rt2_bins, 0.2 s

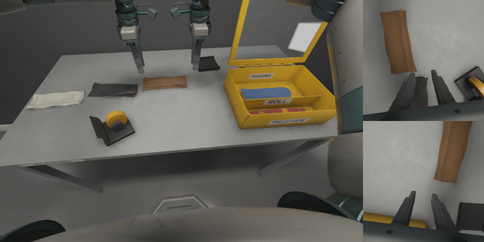R 690 -120 1023, 0 0 -100, 100 0 0, 39. L 690 115 1022, 0 0 -100, -100 0 0, 39. Base. Head -6 54. Camera 130 -5 1385, 57 -6 -82, -10 -100 0

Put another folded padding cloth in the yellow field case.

0 128 128 128 128 128 128 177 128 128 128 128 128 128 177 133 144 128 128 128
